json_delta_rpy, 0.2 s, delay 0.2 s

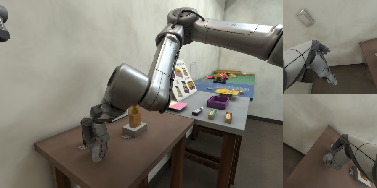R 651 -160 27, 0 0 -100, 91 -42 0, 13, tips 15 28 134, 17 67 135, 7 48 78, -11 44 70. L 690 54 319, 0 0 -100, -100 0 0, 104, tips 9 10 133, 25 -112 135, 6 -113 135, -11 -113 131. Camera 446 204 292, 19 -95 -24, -98 -20 1

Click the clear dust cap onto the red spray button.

{"right": {"position": {"x": -2.1, "y": -5.5, "z": 17.3}, "grip": 0.00, "middle": {"middle_x": 0.1, "middle_y": 0.2, "middle_z": -2.3}, "ring": {"ring_x": 0.0, "ring_y": 0.0, "ring_z": -1.0}}}
